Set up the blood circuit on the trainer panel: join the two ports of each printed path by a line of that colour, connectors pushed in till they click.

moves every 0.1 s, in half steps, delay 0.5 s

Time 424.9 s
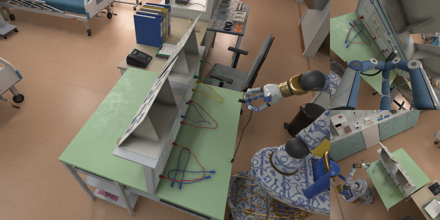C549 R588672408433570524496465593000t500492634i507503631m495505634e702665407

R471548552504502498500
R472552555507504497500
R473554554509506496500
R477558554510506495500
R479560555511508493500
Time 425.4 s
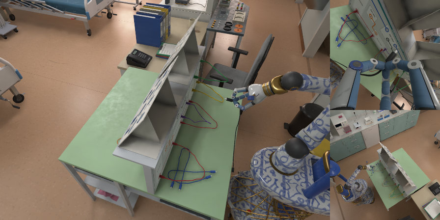C549 R580683421434571525496464593000t500493634i507503631m495506634e699664408

R479562555511510493500
R479562555511510493500
R479564558512508491500
R479566555512508488500
R479564555512510488500
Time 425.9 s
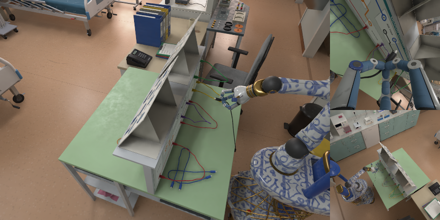C549 R573698435438572532498458591000t500493634i507503631m495506634e693662406

R478564557511510490500
R478564557509508489500
R476564556509508489500
R474564559509508489500
R472564558507508488500
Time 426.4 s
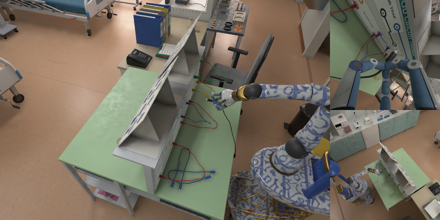C549 R567716451448573545502448586000t500493634i507503631m495506634e679660400

R469558556506508490500e405530492
R464552553504506493500
R458542547503502495500
R455534543
R458526535503500499500
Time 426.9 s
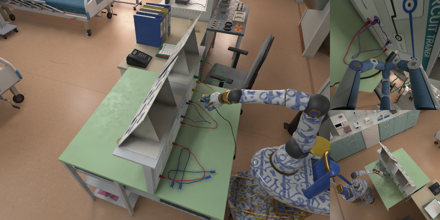C549 R561734467460574554502441581000t500493634i507503631m495506634e656662395

R466520526
R480510514
R494502506499500502500t500512491i489495492m515489487
Rt500511491i490495492
hold
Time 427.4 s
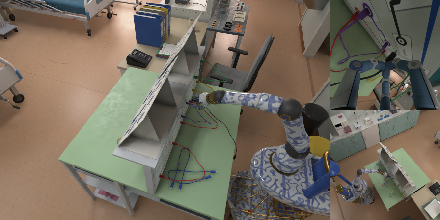C549 R551747481467575558501439579000t500493634i507503631m495506634e634671398

hold
hold
hold
hold
R500500500
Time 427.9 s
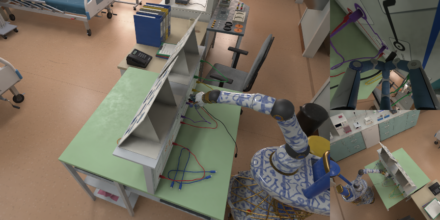C549 R547749484467574558502439579000t500493634i507503631m495506634e629675400

R495500501502500501500
R490502501
R490502501501498503500
R491500504
R493500503
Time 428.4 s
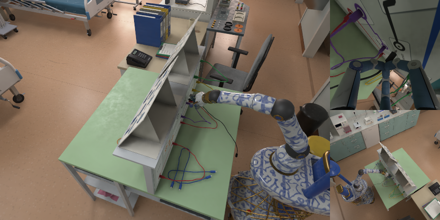C549 R547749483467574558502439579000t500493634i507503631m495506634e629675400

R492500502
R493498503
R496500502502498504500
R495500501505494510500t500512491i489495491m515489486
R495500501507490516500t500513489i487494489m517488484
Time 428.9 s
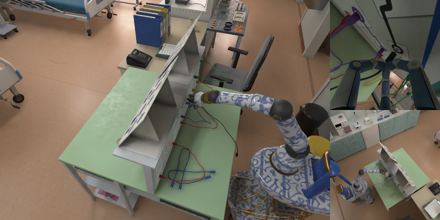C549 R545749484465573558502438579000t500493634i507503631m495506634e627675400

R495498504506488517500t500515488i486493487m519487482
R492500505506488517500i485492487m519486481
R498500499498500499500
R499500497496506491500
hold
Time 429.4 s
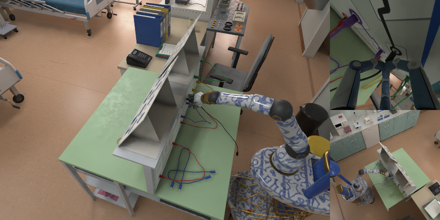C549 R544749485460570559503437577000t500493634i507503631m495506634e627676400

hold
R499500502
hold
hold
hold
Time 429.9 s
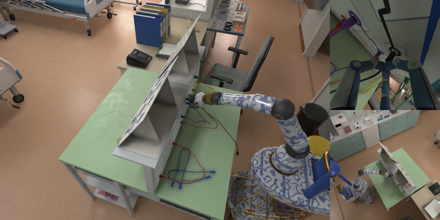C549 R543749485456568559503436577000t500493634i507503631m495506634e629674401

hold
hold
hold
hold
hold
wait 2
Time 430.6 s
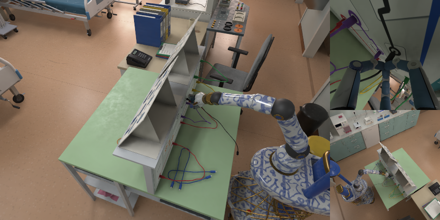C549 R543749485456568559503436577000t500493634i507503631m495506634e629674401

hold
R500500500501498503500
R498498499504494509500
R499498497505492515500t500514489i486494488m517487483
R499498497506490517500t500515488i485493487m519487482
R499498497507488516500t500511491i489495491m515489487
R494498499505492510500t500512491m515488486
R490498501t500513490i487494489m517487484
R486500503t500514488i485493487m518487482
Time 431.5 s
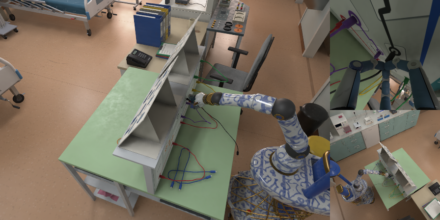C549 R543749485452566559504435576000t500493634i507503631m495506634e630674400

R485500505t500515488i485493486m519486481
R481500505
R478500506
R475502506
R473502507
